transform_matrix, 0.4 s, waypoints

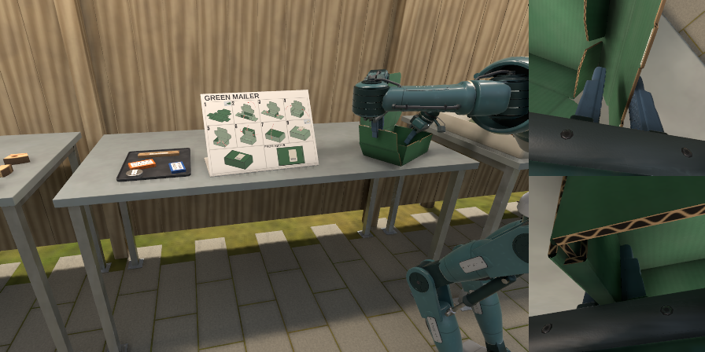R 537 -131 30, 41 10 -91, -24 97 -1, 9. L 456 174 133, 7 -29 -95, -23 92 -30, 25. Base. Camera -339 1105 475, 79 -44 -42, -48 -88 1
right matrix: -0.877 -0.244 0.413 0.537 -0.225 0.970 0.096 -0.131 -0.424 -0.009 -0.906 0.030; gripper: 0.009
left matrix: -0.970 -0.233 0.073 0.456 -0.244 0.925 -0.293 0.174 0.001 -0.302 -0.953 0.133; gripper: 0.025
base: 0.000 0.000 0.000

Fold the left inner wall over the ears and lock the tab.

right matrix: -0.881 -0.238 0.410 0.536 -0.223 0.971 0.085 -0.132 -0.418 -0.017 -0.908 0.014; gripper: 0.000
left matrix: -0.964 -0.225 0.144 0.449 -0.255 0.935 -0.246 0.211 -0.079 -0.274 -0.958 0.171; gripper: 0.046
